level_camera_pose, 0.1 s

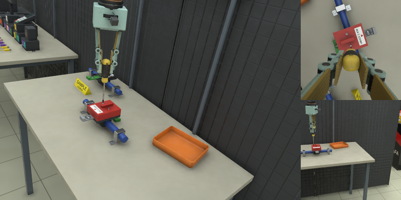R -126 378 945, 0 100 0, -97 0 -23, 32. Base. Camera 651, 7 47 88, 99 -16 0
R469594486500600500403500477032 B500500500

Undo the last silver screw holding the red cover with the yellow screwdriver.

R469595486500600500400500506000
